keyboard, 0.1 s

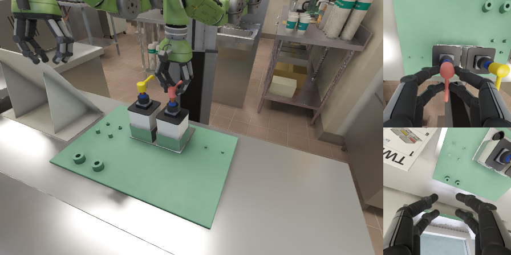R -363 199 503, 2 96 -28, 100 0 4, 33, tips 18 -24 147, 18 25 147, -18 24 146, -18 -24 147. L -43 298 549, -4 100 -2, -93 -3 36, 21, tips 19 18 146, 18 -19 146, -18 -10 144, -18 10 143. Base. Camera 1353, 3 64 77, 100 -4 0

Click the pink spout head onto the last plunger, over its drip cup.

R> x1 L> f2 i1 x15
